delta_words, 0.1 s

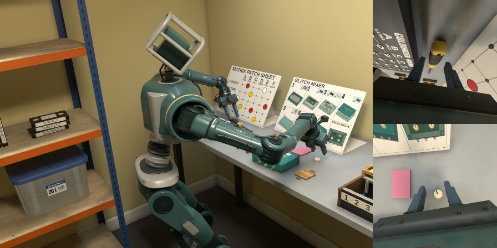R 515 776 1515, 38 85 36, 68 1 -73, 42. L 198 779 2032, 26 85 -46, 87 0 49, 44. Base. Camera 828, -3 37 93, 100 9 0

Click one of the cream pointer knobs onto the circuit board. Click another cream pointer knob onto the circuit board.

L left 5 up 22 away 6 tipaway 3 cw 1 tipleft 1 B500500500
